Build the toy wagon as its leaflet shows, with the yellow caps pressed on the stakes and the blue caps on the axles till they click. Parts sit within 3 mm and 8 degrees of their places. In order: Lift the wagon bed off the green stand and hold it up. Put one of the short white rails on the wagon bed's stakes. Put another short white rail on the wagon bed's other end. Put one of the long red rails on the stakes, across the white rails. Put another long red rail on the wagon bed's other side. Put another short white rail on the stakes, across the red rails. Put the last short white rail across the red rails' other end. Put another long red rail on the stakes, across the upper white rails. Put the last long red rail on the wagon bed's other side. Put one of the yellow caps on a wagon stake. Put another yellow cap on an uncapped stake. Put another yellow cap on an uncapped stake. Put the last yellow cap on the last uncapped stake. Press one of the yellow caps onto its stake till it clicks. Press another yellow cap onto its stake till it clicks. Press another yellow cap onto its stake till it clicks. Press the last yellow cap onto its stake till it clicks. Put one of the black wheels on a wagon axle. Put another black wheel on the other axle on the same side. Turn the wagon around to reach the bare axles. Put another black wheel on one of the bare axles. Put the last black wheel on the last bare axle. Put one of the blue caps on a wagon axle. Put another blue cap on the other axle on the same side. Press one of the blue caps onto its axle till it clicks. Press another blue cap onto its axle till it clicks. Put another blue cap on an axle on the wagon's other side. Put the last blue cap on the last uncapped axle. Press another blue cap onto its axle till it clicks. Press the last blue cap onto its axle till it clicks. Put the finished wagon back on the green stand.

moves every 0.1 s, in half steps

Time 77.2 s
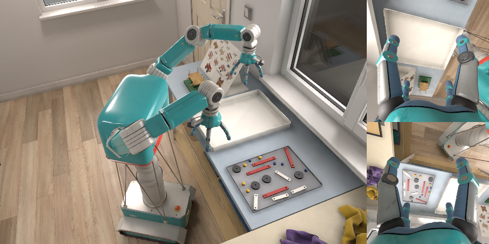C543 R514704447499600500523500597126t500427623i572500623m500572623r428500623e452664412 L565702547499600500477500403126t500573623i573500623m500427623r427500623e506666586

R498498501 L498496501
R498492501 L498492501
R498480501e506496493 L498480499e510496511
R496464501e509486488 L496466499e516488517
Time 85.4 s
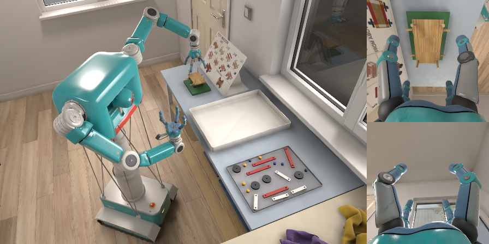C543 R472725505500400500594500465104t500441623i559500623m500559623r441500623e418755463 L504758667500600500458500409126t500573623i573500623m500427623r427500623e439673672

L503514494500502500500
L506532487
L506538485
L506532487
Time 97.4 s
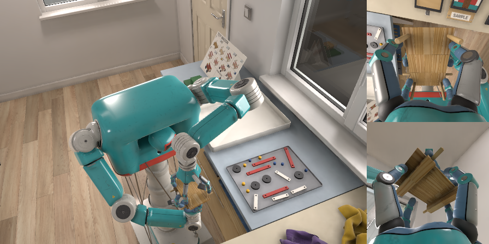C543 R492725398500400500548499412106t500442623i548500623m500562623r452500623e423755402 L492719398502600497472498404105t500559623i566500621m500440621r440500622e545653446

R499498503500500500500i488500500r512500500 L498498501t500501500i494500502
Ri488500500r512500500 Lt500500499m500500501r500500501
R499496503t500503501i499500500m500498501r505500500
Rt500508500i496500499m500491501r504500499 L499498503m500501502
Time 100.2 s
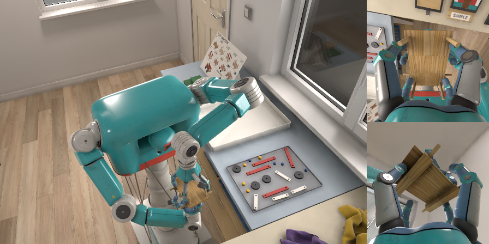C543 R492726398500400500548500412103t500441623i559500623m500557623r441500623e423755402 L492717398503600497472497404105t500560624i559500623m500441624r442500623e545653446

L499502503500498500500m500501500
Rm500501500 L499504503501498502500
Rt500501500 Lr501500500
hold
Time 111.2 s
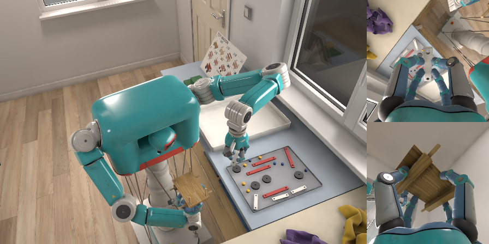C543 R492725398500400500548499412093t500447623i539500623m500553623r459500624e423755402 L533706422502600499405501469022t500518622i517500622m500482622r482500622e578660478

Ri451501470r550501471 L404458427499548498500e434482400
Ri451501470r550501471 L407472415499546498500e426490400
Ri451501470r550501471 L412484407500544500500e419500403
Ri451501470r550501471 L416494407500542500500t500492496i489501495m500509496r510501496e414506411
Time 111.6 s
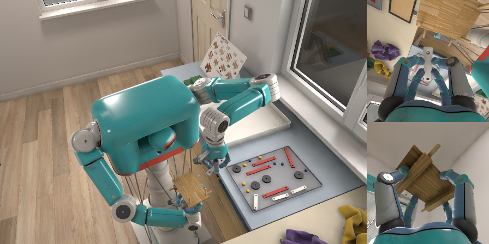C543 R492725398500400500548499412093t500447623i539500623m500553623r459500624e423755402 L512700404502600499400502503022t500518622i517500622m500482622r482500622e561657456

Ri451501470r550501471 L419500407497542499500
Ri451501470r550501471 L433508425497534499500
Ri451501470r550501471 L457524454499520498500
Ri451501470r550501471 L481526479498510501500
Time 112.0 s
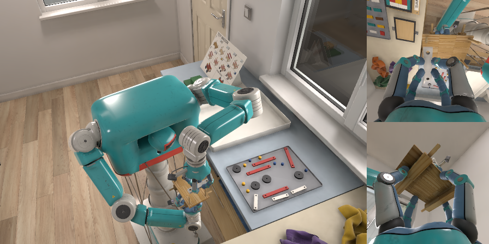C543 R492726398500400500548499412093t500447623i539500623m500553623r459500624e423755402 L498703388502600499404502528022t500517622i517500622m500482622r483500622e545660442

Ri451501470r550501471 L496512493
Ri451501470r550501471
Ri451501470r550501471 L498496501
Ri451501470r550501471
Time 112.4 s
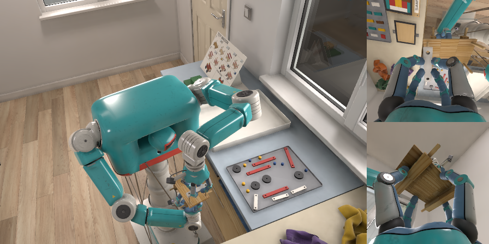C543 R492726398500400500548499412093t500447623i539500623m500553623r459500624e423755402 L498705387501600498404502529022t500517622i517500622m500482622r483500622e545662441

Ri451501470r550501471
Ri451501470r550501471 L498500501
Ri451501470r550501471 L498502501
Ri451501470r550501471 L498506501
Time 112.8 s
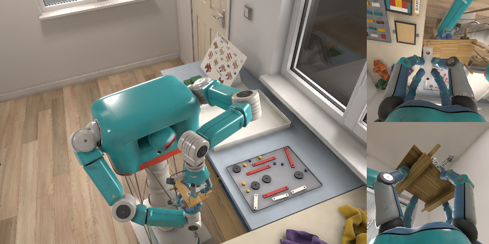C543 R492726398500400500548499412093t500447623i539500623m500553623r459500624e423755402 L497705386501600498404502529022t500517622i517500622m500482622r483500622e545662441

Ri451501470r550501471 L498512501i489501495r510501496
Ri451501470r550502471 L498516501i489501495r510501496
Rt500541490i451501470r550502471 L499512503i489501495r510501496
Ri451502470r550502471 Li489501495r510501496
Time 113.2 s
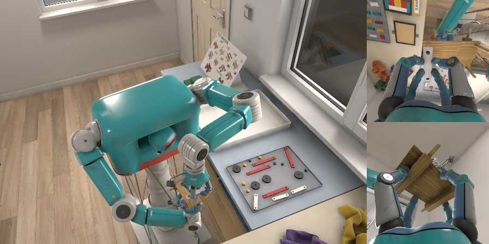C543 R492726398500400500548499412093t500447623i539500623m500553623r459500624e423755402 L497708386501600498404502529022t500517622i517500622m500482622r483500622e545663441

Ri451502470r550502471 Li489501495r510501495
Ri451502470r550502471 Li489501495r510501495
Ri451502470r550502471 Li489501495r510501495
Ri451502470r550502471 L500506500i489501495r510501496
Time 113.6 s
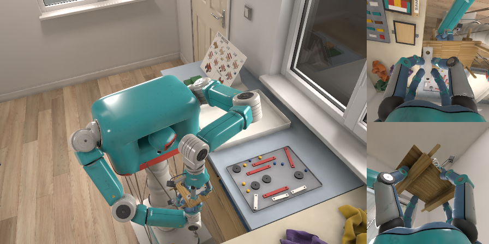C543 R492726398500400500548499412093t500447623i539500623m500553623r459500624e423755402 L497708386501600498404502529022t500517622i517500622m500482622r483500622e545663441

Ri451502470r550502471 L500522500i489501495r510501496
Ri451502470r550502471 L498536501i489501495r510501496
Ri451502470r550502471 L498540501i489502495r510502495
Ri451502470r550502471 L500530500i489502495r510502495
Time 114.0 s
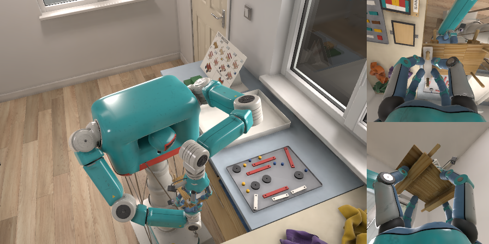C543 R492726398500400500548500412093t500447623i539500623m500553623r459500624e423755402 L498715386501600498404502529022t500517622i517500622m500482622r483500622e547667440

Ri451502470r550502471 Li489502495r510502495
Ri451502470r550502471 L499500503i489502495r510502496
Ri451502470r550502471 Li489502495r510502496
Ri451502470r550502471 Li489502495r510502496
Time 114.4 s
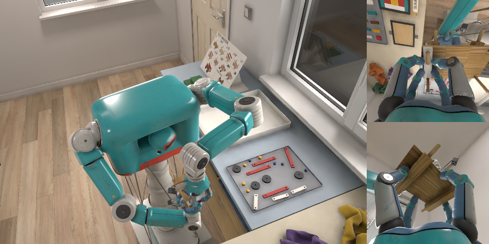C543 R492726398500400500548499412093t500447623i539500623m500553623r459500624e423755402 L498717386501600498404502529022t500517622i517500622m500482622r483500622e547668440

Ri451502470r550502471 Lt500496499i494501498m500505499r505501498
Ri451502470r550502471 L498498501t500499500i499500500m500501500r501500500
Ri451502470r550502471 Lt500502500i501500500m500499500r499500500
Ri451502470r550502471 Lt500503500i503500500m500497500r497500500
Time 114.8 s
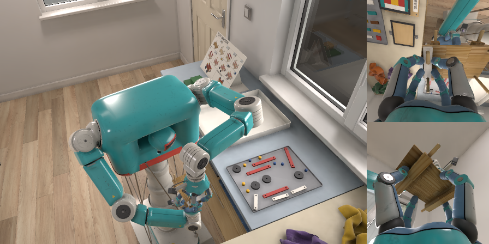C543 R492726398500400500548500412093t500447623i539500623m500553623r459500624e423755402 L498717386501600498404502529024t500518623i519500623m500481623r481500623e547668440

Ri451502470r550502471 L499482503t500504499i504500499m500496499r496500499
Ri451502470r550502471 L499456503t500506500i506500500m500494500r494500500
Ri451502470r550502471 L507430510498498501500t500506500i506500500m500494500r494500500
Ri451502470r550502471 L521412524498494501500t500504501m500496501r495500501
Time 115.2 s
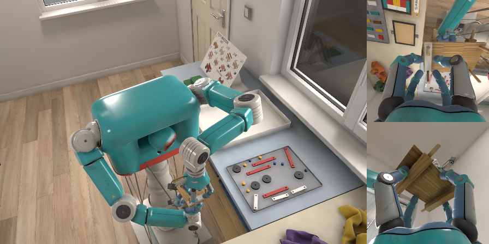C543 R492726398500400500548500412093t500447623i539500623m500553623r459500624e423755402 L498709387501600498404501529035t500525622i524500623m500476622r476500622e547664441

Ri451502470r550502471 L545426547500488500500
Ri451502470r550502471 L569462572500480500500
Ri451502470r550502471 L588492586500476500500m500499500e588488578
Ri451502470r550502471 L593504589501474502500
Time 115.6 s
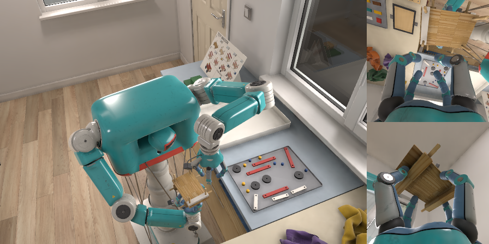C543 R492726398500400500548500412093t500447623i539500623m500553623r459500624e423755402 L512700400501600497401501516039t500526623i526500623m500474623r474500623e560659454

Ri451502470r550502471 L591518583503472501500
Ri451502470r550502471 L587542569503470501500
Ri451502470r550502471 L583568553503470501500
Ri451502470r550502471 L576588538502470499500
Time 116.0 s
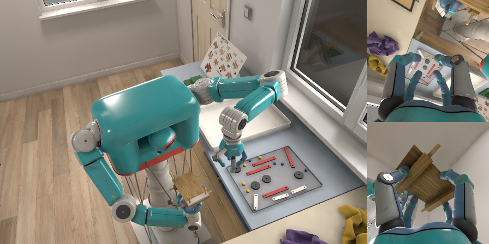C543 R492725398500400500548499412093t500447623i539500623m500553623r459500624e423755402 L532709415501600498400501494040t500526623i526500623m500473623r474500623e577664472

Ri451502470r550502471 L568600529500472500500
Ri451502470r550502471 L561606527500472500500e534542547
Ri451502470r550502471 L558608526500474500500
Ri451502470r550502471 L554610524500476500500
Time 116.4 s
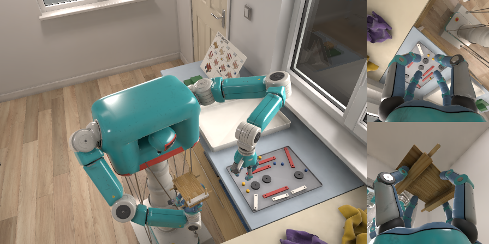C543 R492725398500400500548499412093t500447623i539500623m500553623r459500624e423755402 L546732421501600499404501473040t500526623i526500623m500473623r474500623e584673482

Ri451502470r550502471 L552612523501478502500
Ri451502470r550502471 L548612521500480500500
Ri451502470r550502471 L545612521500480500500
Ri451502470m500446480r550502471 L545614521500480500500
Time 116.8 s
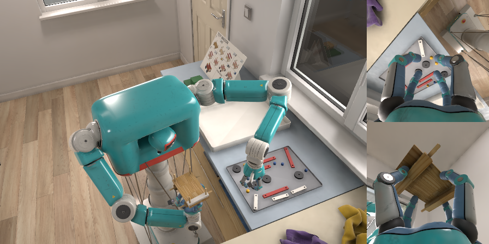C543 R492726398500400500548499412093t500447623i539500623m500553623r459500624e423755402 L556758425500600500409500458040t500526623i526500623m500473623r474500623e588685488

Ri451502470r550502471 L541614518500482500500e507548510
Ri451502470r550502471 L532614515500486500500
Ri451502470r550502471 L521598510499492498500
Ri451502470r550502471 L509574506499496498500
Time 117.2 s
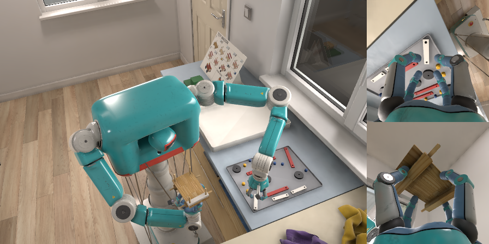C543 R492726398500400500548500412093t500447623i539500623m500553623r459500624e423756402 L564782428500600500414500448040t500526623i526500623m500473623r473500623e589696488

Ri451502470r550502471 L502546503
Ri451502470r550502471
Ri451502470r550502471
Ri451502470r550502471 L498496501
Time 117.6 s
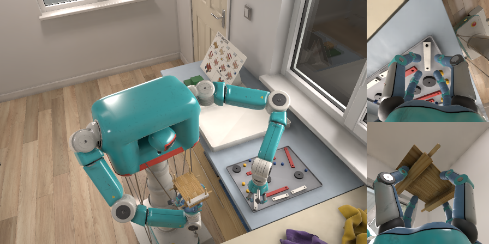C543 R492725398500400500548499412093t500447623i539500623m500553623r459500624e423756402 L564788428500600500415500448040t500526623i526500623m500473623r473500623e588700487

Ri451502470r550502471
Ri451502470r550502471 L501508502
Ri451502470r550502471 L502526503500498500500
Ri451502470r550502471 L502534503
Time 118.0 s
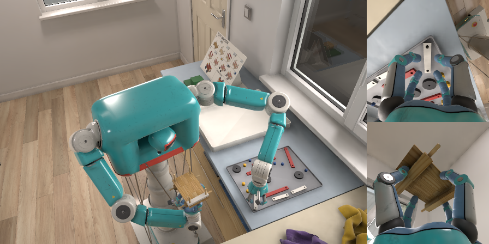C543 R492726398500400500548499412093t500447623i539500623m500553623r459500624e423756402 L564792429500600500415500447040t500526623i526500623m500473623r473500623e588702487

Ri451502470r550502471 L501528502500498500500
Ri451502470r550502471 L500520500
Ri451502470r550502471 L500518500
Ri451502470r550502471 L500514500
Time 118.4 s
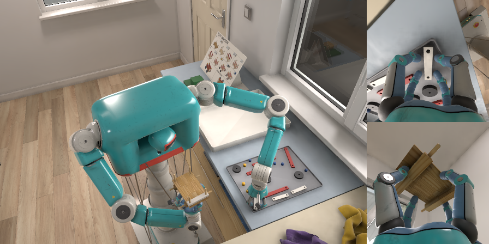C543 R492725398500400500548499412093t500447623i539500623m500553623r459500624e423756402 L564797428500600500416500447039t500526623i526500623m500473623r474500623e587705486

Ri451502470r550502471 L498506501
Ri451502470r550502471 Lt500501500
Ri451502470r550502471
Ri451502470r550502471
Ri451502470r550502471 Lt500496501i496500501m500504501r504500501
Ri451502470r550502471
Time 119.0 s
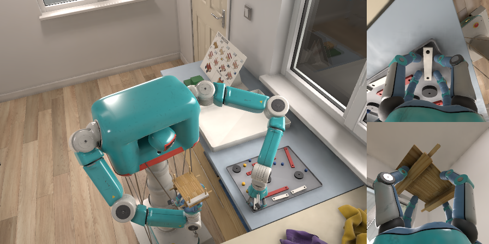C543 R492725398500400500548499412093t500447623i539500623m500553623r459500624e423756402 L564797428500600500415500447037t500525623i525500623m500474623r475500623e587706486

Ri451502470r550502471 Lm500504500
Ri451502470r550502471 Lt500494500i494500500m500506500r505500500
Ri451502470r550502471 Lt500494500i494500500m500506500r505500500
Ri451502470r550502471 Lt500494500i494500500m500505500r505500500
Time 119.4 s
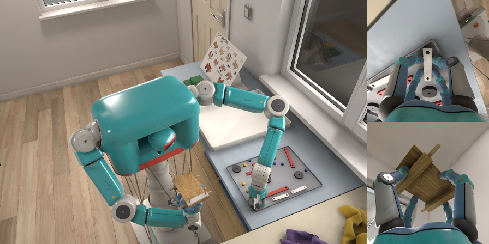C543 R492725398500400500548499412093t500447623i539500623m500553623r459500624e423756402 L564797428500600500415500447026t500519624i520500624m500480624r479500623e587705486

Ri451502470r550502471 Lt500498500m500506500r505500500
Ri451502470r550502471 Lt500498499i498500499m500502499r501500499
Ri451502470r550502471 Lt500495497i493500496m500506497r506500497
Ri451502470r550502471 Lt500491496i488500494m500511495r510500495
Ri451502470r550502471 Lt500489495i485500493m500514493r514500494
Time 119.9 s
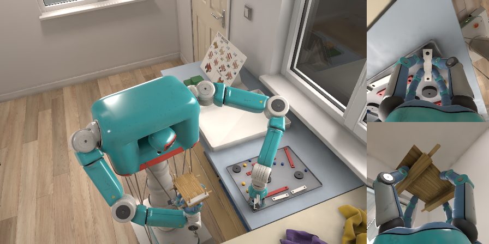C543 R492726398500400500548499412093t500447623i539500623m500553623r459500624e423756402 L564797428500600500416500447022t500518623i518500623m500482623r482500622e587706486

Ri451502470r550502471 Lm500513494r512500495
Ri451502470r550502471 L501488504
Ri451502470r550502471 L501462504t500491496
Ri451502470r550502471 L494426499500502500500
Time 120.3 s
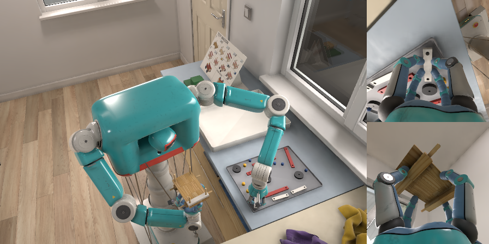C543 R492726398500400500548500412093t500447623i539500623m500553623r459500624e423756402 L564794428500600500415500447021t500517623i518500623m500483623r482500622e588704487

Ri451502470r550502471 L488394496500504500500e506436508
Ri451502470r550502471 L477380491500508500500e503432505
Ri451502470r550502471 L468376488500514500500
Ri451502470r550503471 L460376486500518500500
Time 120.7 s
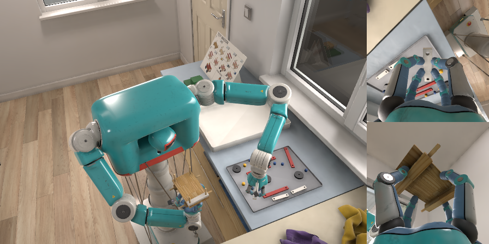C543 R492726398500400500548499412093t500447623i539500623m500553623r459500624e423755402 L560770426500600500412500452021t500517623i518500623m500483623r482500622e589690488

Ri451502470r550503471 L456378484500518500500
Ri451502470r550503471 L453380483500520500500
Ri451502470r550503471 L452380482500520500500
Ri451502470r550503471 L451382480500522500500e481448472
